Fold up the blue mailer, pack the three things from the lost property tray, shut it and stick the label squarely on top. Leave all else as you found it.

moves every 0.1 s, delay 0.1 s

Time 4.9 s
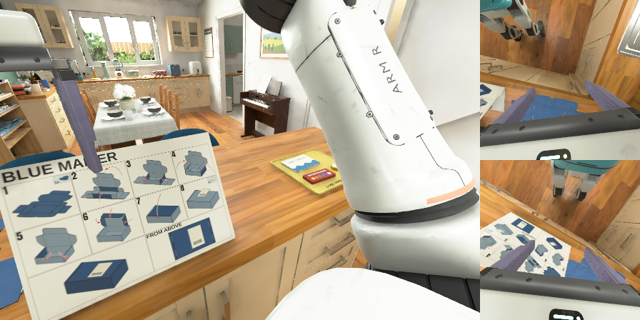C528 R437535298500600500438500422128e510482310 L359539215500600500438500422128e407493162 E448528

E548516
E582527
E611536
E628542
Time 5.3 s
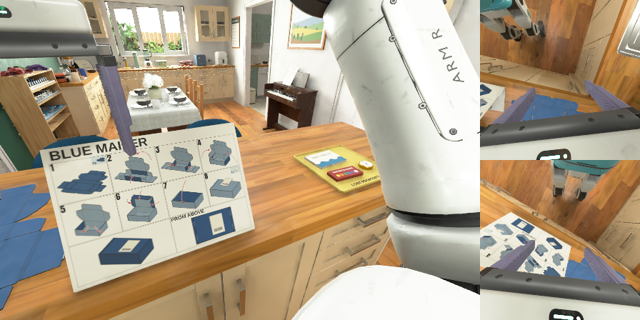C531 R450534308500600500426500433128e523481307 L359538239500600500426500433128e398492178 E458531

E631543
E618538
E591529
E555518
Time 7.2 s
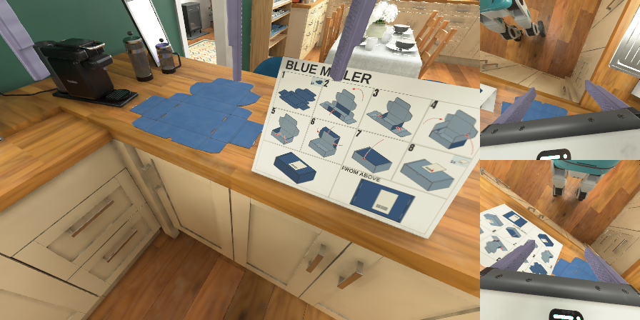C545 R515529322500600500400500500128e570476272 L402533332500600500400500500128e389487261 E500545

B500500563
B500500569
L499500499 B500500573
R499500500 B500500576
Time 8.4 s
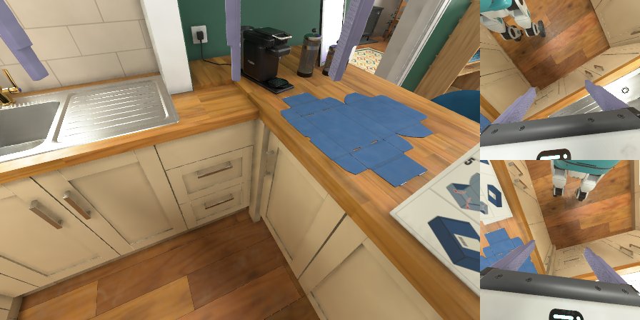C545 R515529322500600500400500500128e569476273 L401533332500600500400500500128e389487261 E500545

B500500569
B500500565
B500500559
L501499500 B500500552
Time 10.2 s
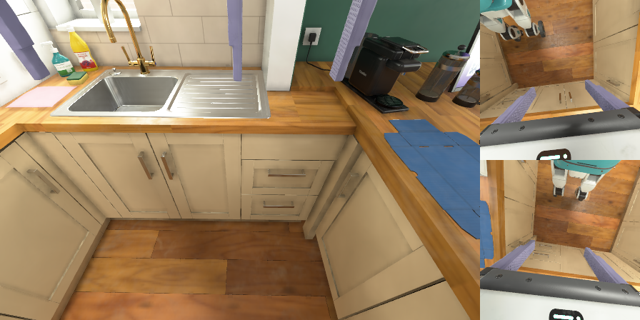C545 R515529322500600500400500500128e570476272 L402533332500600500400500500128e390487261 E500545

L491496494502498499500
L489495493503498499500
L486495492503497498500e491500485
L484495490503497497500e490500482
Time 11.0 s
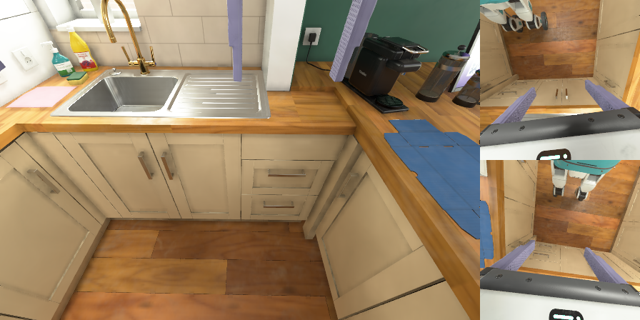C545 R515530322500600500400500500128e570476272 L391529325506599510401507492128e381489248 E500545

L483501484505497494500e483514475
L484504484505497493500e483517475
L486506485506498492500e483520475
L489509486506499492500e484523477
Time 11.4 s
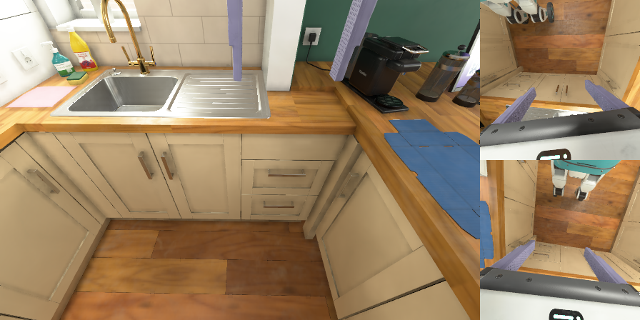C545 R515529322500600500400500500128e570476272 L383530318515597519402517488128e373495237 E500545

L492513488505500492500e485526480
L494516489504502492500e486529483
L496519491504504492500e487530486
L499523493504505493500e489531489
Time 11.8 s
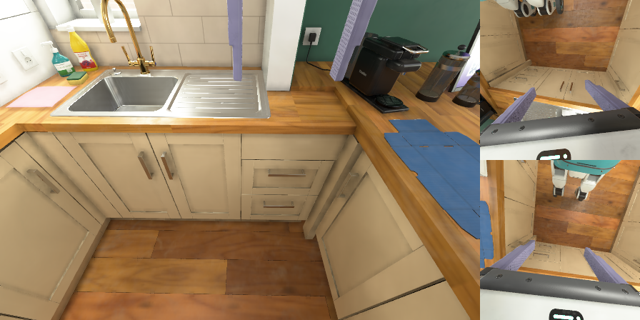C545 R515529322500600500400500500128e570476272 L379535313527593527405530491128e366507228 E500545

L503526496503507494500e491531494
L506528498503509495500e493529497
L510529501503511496500
L515529503503513497500
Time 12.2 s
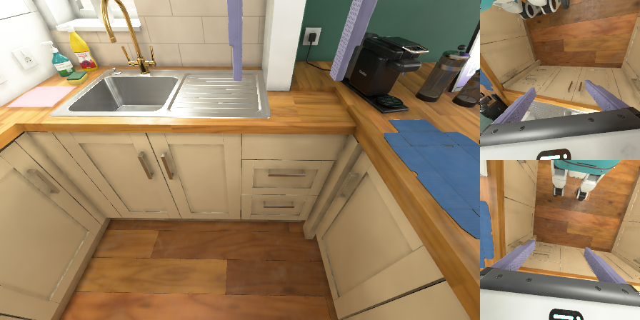C545 R515529322500600500400500500128e570476272 L380546311539588529408540502128e362521225 E500545

L520528505503515498500e496525512
L526525507503517498500
L530522510504518499500e500525520
Re501499500 L533520511504519500500e501520523
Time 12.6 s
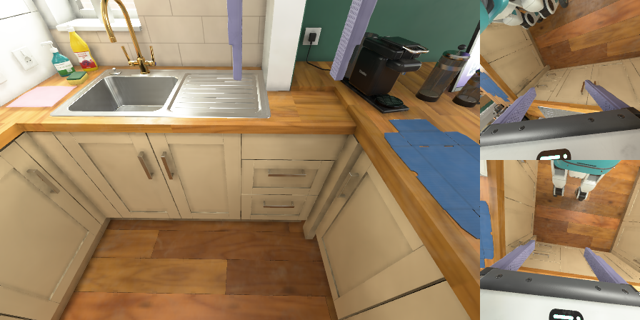C545 R515529322500600500400500500128e570476272 L389558313548584523413543525128e361533229 E500545

L536516511505520501500e502515525
L541512512506522502500e504512530
L541510511506522504500e505507529
L539506509506521505500e506501528
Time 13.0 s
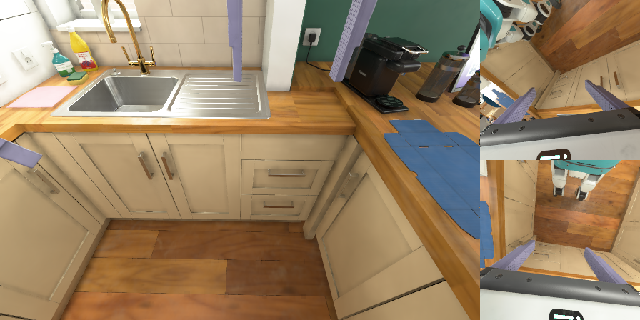C545 R515530322500600500400500500128e570476272 L405565318553584514424539553128e362540241 E500545

L537503508506521506500e507496528
L534502506507521506500e508495526
L532501505507520507500e508491525
Re500500500 L529501504506519508500e510487524
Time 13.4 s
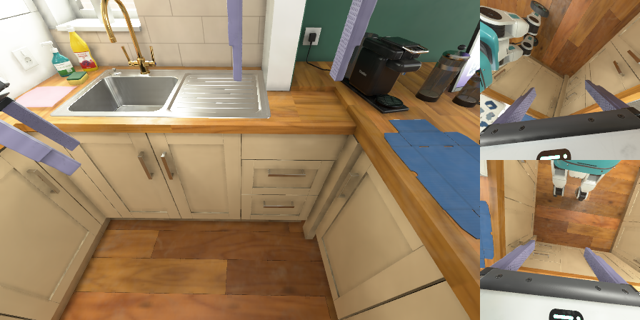C545 R515529322500600500400500500128e570476272 L421567321548587505443527578128e365539253 E500545

L525499503506518509500e511484522
L521498501506517510500e510484519
L518498501506516510500e510484517
L514498501505514510500e510483515
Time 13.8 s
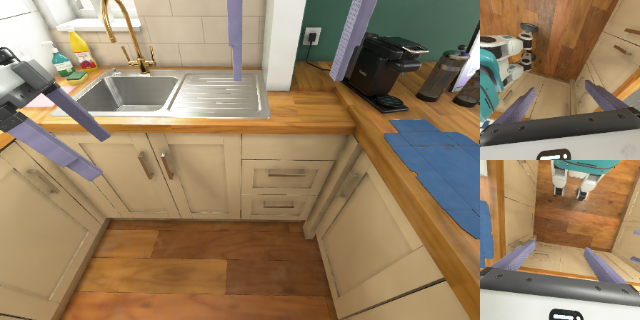C545 R515529322500600500400500500128e570476272 L432567322536593502465512593128e370533263 E500545

L511498501505513509500e509481511
L509498501504512509500e509482510
L506497501504510509500e509481508
L504497500504509508500e508483506
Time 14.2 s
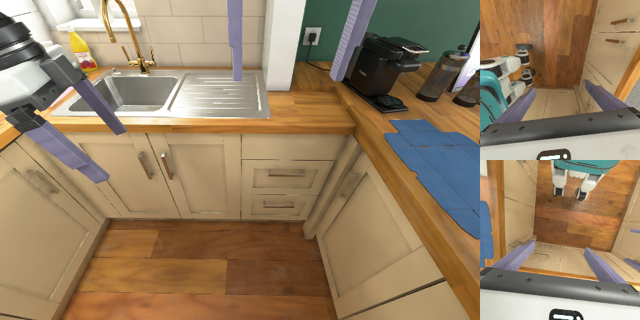C545 R515529322500600500400500500128e570476272 L437566323523597502483502599128e374525269 E500545

L503498500503507507500e507486505
L502498500502506507500
L500498501502505506500e505488502
L500499501502504504500
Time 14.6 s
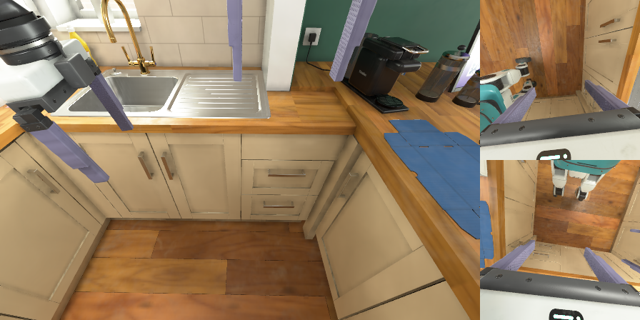C545 R515529322500600500400500500128e570476272 L439565323512599505495496600128e377519271 E500545

L500499500501503503500
L500499500
hold
hold
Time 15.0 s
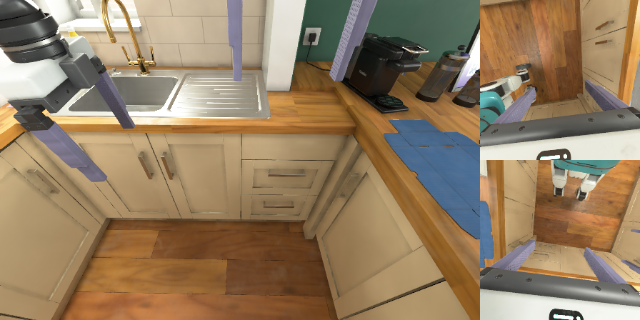C545 R515529322500600500400500500128e570476272 L439565323507600506500494600128e379516272 E500545

hold
R499500500
R496501498499500502500
R491503496498501505500
R486505493496502508500
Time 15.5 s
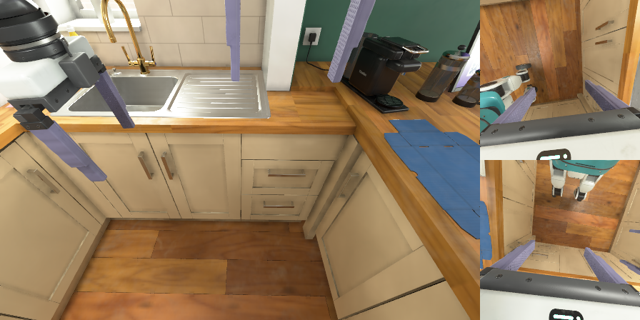C545 R514530322498600499400498501128e570476273 L439565323507600506500494600128e379516272 E500545

R480505490494503511500e507504503
R474504487493504514500e508504503
R469502484491505517500e511506504
R466498481488506519500e513508506
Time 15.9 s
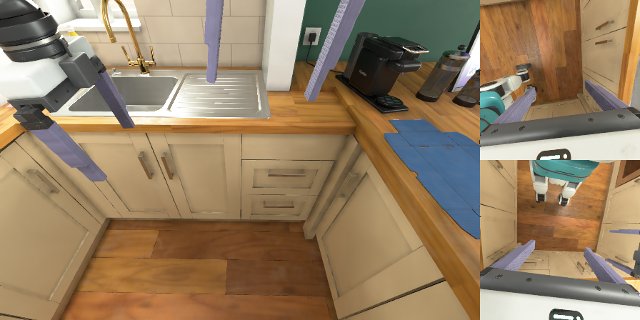C545 R504532317480598491402480507128e573477274 L439565323507600506500494600128e379516272 E500545

R463493480486508521500e514510507
R461487479483511523500e516511506
R460480478480513524500e518513506
R461470479477514525500e520515507
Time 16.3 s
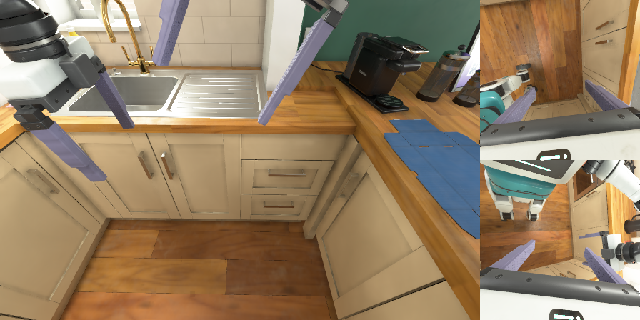C545 R488528308448582475415454527128e579481276 L439565323507600506500494600128e379516272 E500545

R464462483473516525500e521517507
R469454489468518525500e522518506
R476448497464519525500e523519505
R484445507461520524500e524521504
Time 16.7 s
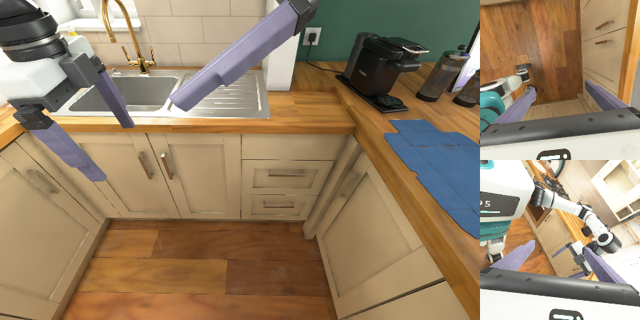C545 R473510302416543466446449567128e588488279 L439565323507600506500494600128e379516272 E500545

R492445518457520522500e524523503
R500449529451521520500e524524502
R507458542446521519500e523524501
R513472551442520516500e521524501
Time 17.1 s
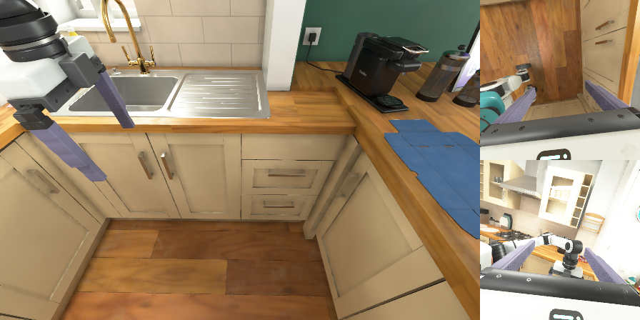C545 R471488311402495483483497599128e597497280 L439565323507600506500494600128e379516272 E500545

R516490556440518513500
R516507554441517510500
R514523548443515508500
R511534541444514507500
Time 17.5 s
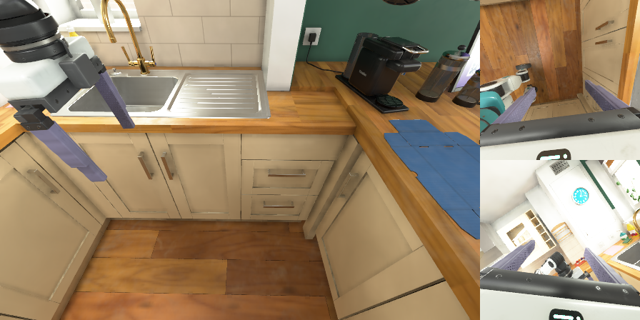C545 R477486334405480524501575566128e605506280 L439565323507600506500494600128e379516272 E500545

R510543534446513505500e504518505
R510549525449513504500e502513504
R510551517451514503500e500512505
R512552510454515503500e499513506
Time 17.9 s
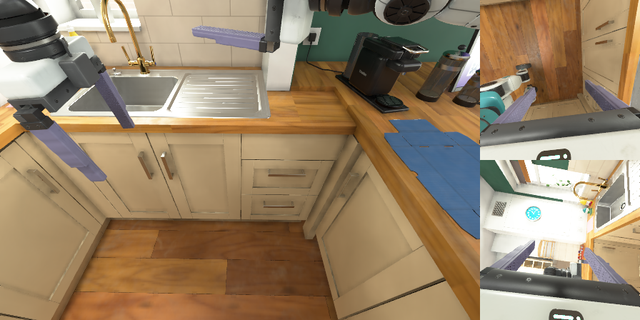C545 R482505347414504550499600491128e607513281 L439565323507600506500494600128e379516272 E500545

R513554502456516502500e499511505
R516553496458517501500e498509505
R517551489460517500500e499508504
R519549484463517499500e498508504
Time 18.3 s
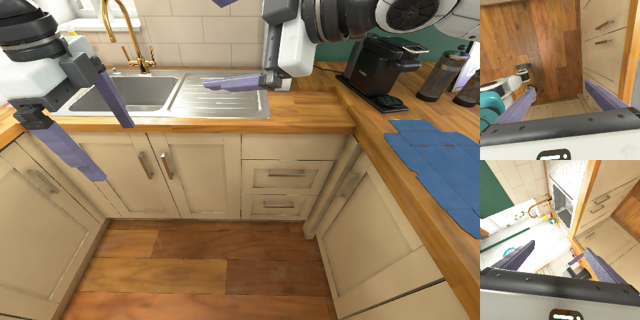C545 R488528347426537556486573433128e607518284 L439565323507600506500494600128e379516272 E500545

R521546481467517498500e498510504
R522541478470517497500e497508504
R523536477472517496500e499507503
R522532476475516495500e497506504
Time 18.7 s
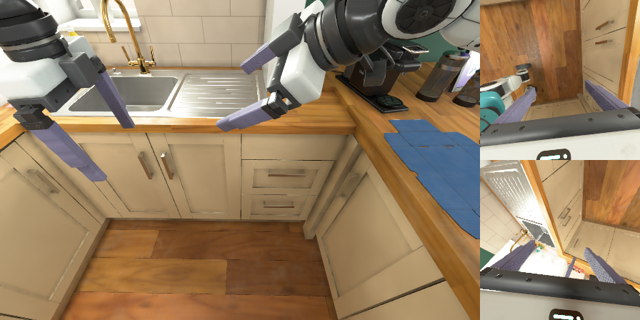C545 R497547338441565548466534412128e607522285 L439565323507600506500494600128e379516272 E500545

R521528476478514494500e498505503
R521523477481513494500e498506503
R520519479484512494500e498507503
R517515481487510495500e499505502
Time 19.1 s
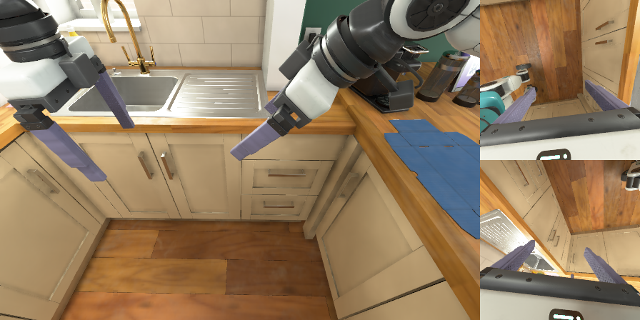C545 R507559328456582536449510415128e606525286 L439565323507600506500494600128e379516272 E500545

R515512484490509495500e500503501
R513509488492507496500e499502501
R510507491494505497500e499503501
R507504494496504498500e498501501
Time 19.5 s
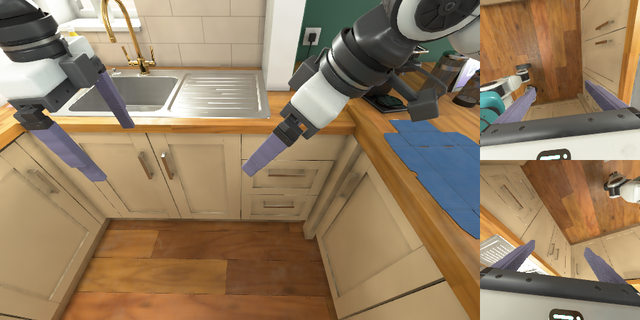C545 R513563322465589529439501421128e606527286 L439565323507600506500494600128e379516272 E500545

R504502496497502498500
hold
hold
hold
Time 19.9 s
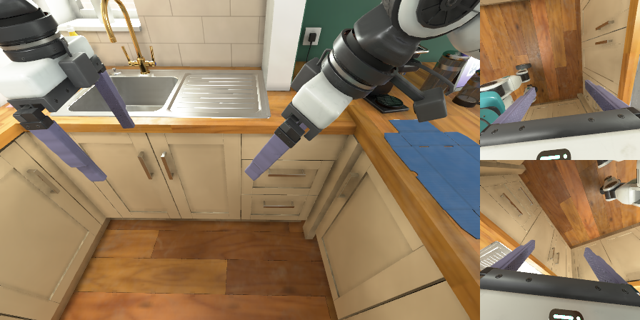C545 R514564320467591526437500422128e606527287 L439565323507600506500494600128e379516272 E500545

B503500500
B511500500
B522500500
B532500500
B541500500
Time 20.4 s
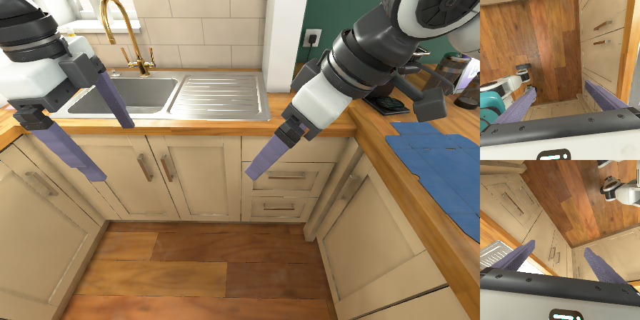C544 R514564320467591527437500422128e606527287 L439564323507600506500494600128e379516272 E500545

B549500500
B556500500
B561500500
B564500500
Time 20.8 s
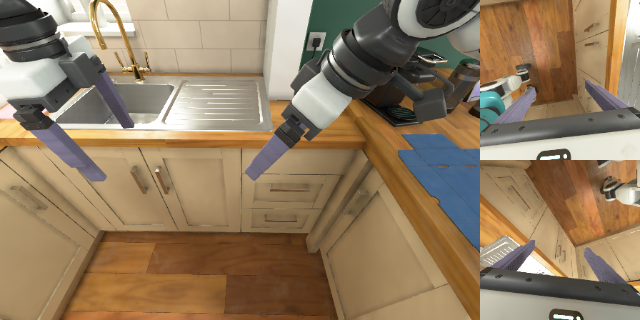C545 R514564320467591527437500422128e606527287 L439564323507600506500494600128e379516272 E500545

B566500500
B567500500
B566500500
B564500500
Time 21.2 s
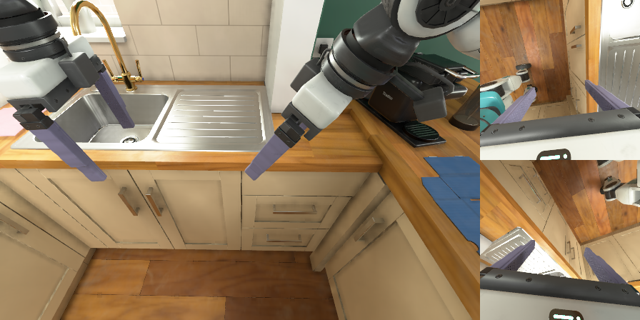C545 R514564320467591526437500422128e606527287 L439565323507600506500494600128e379516272 E500545

B559500500
B553500500
B547500500
B539500500
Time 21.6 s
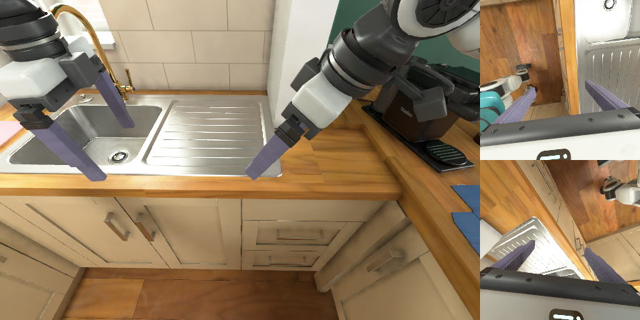C545 R514564320467591526437500422128e606527286 L439565323507600506500494600128e379516271 E500545

B529500500
B519500500
B509500500
B502500498
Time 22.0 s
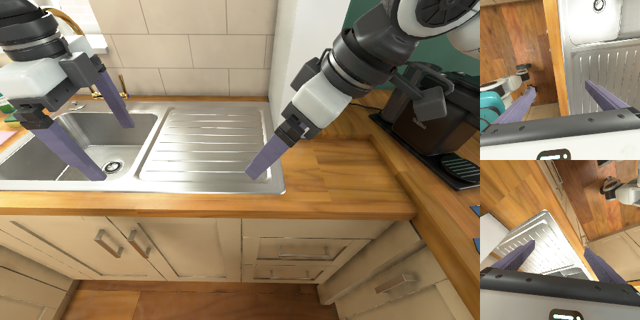C545 R514564320467591526437500422128e606527286 L439565323507600506500494600128e379516271 E500545

B500500493
B501500486
B502500479
B503500472
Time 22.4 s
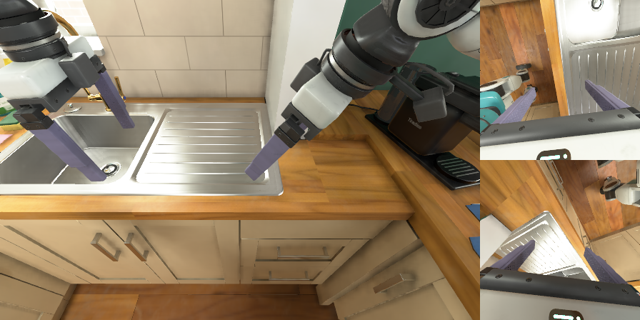C545 R514564320467591526437500422128e606527287 L439565323507600506500494600128e379516272 E500545

L501500500 B504500466
B504500460
B504500454
R501500500 B505500448
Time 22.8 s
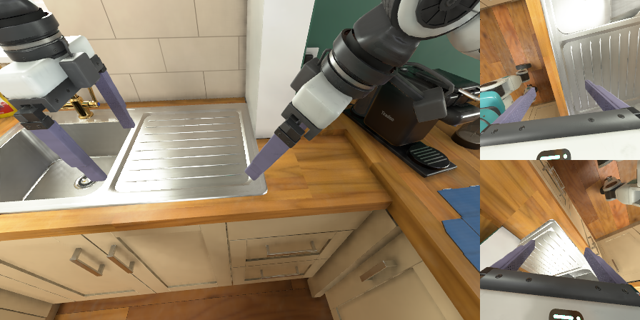C545 R514564320467591526437500422128e606527287 L439565323507600506500494600128e379516272 E500545

B505500443
B505499438
L501500500 B506499433
B507500429
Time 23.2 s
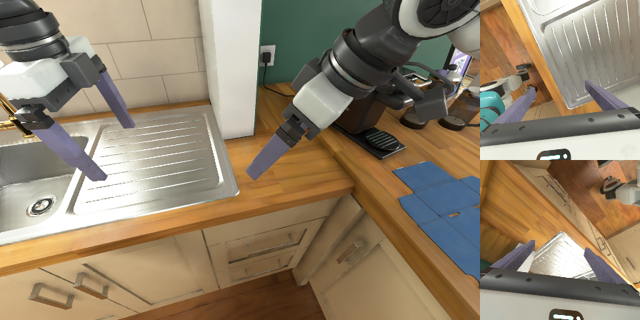C545 R514564320467591526437500422128e606527287 L439565323507600506500494600128e379516272 E500545

B507500426
R500501500 B506500424
B506499421
B507499418
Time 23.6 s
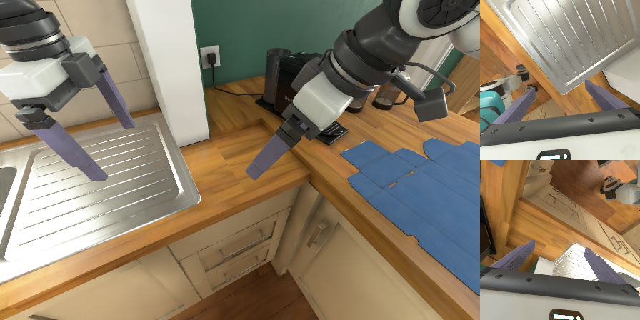C545 R515564320467591526437500422128e606527286 L439565323507600506500494600128e379516272 E500545

B508499417
L500500501 B508500417
B507500416
L500500500501501500500 B507499416
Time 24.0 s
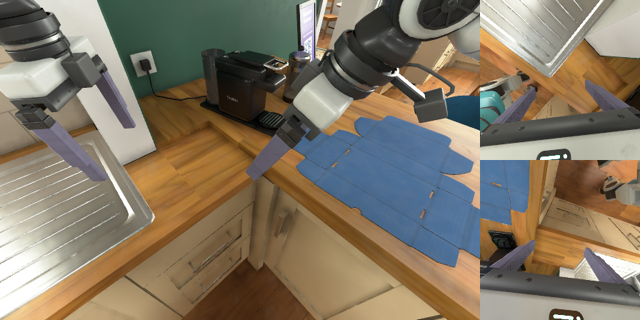C545 R515564320467591526437500422128e606527286 L439565323507600506500494600128e379516272 E500545

B507499417
L501500500500500500500 B507500419
B507500420
L499500499 B507499423
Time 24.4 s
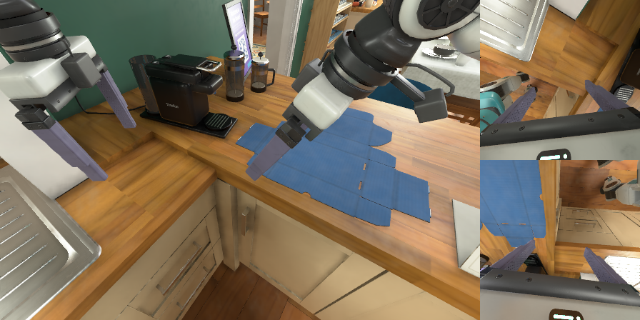C545 R515564320467591526437500422128e606527286 L439565323507600506501494600128e379516272 E500545

B506499426
B506500429
B506500433
B506500438
